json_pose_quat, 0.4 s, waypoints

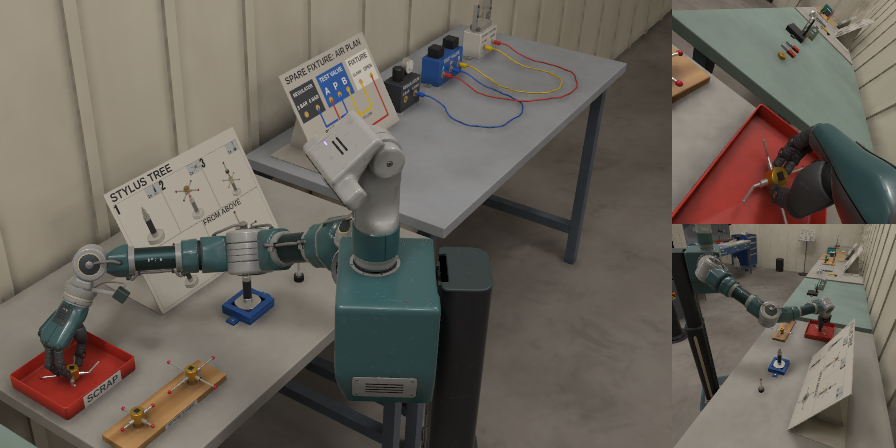R 664 -204 38, 0 -1 -100, 53 85 -1, 19, tips 15 29 124, 24 63 125, 6 63 126, -11 43 56, -22 42 51. Base. Camera 73 1217 1314, 3 -84 -54, -100 -4 1
{"arm": {"position": [0.664, -0.204, 0.038], "rotation": [0.001, 0.275, 0.961, -0.005], "gripper": 0.019, "thumb": [0.015, 0.029, 0.124], "index": [0.024, 0.063, 0.125], "middle": [0.006, 0.063, 0.126], "ring": [-0.011, 0.043, 0.056], "little": [-0.022, 0.042, 0.051]}, "base": [0.000, 0.000, 0.000]}

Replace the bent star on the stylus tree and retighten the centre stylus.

{"arm": {"position": [0.664, -0.204, 0.029], "gripper": 0.004, "thumb": [0.015, 0.042, 0.121], "index": [0.023, 0.057, 0.124], "middle": [0.006, 0.056, 0.123]}}
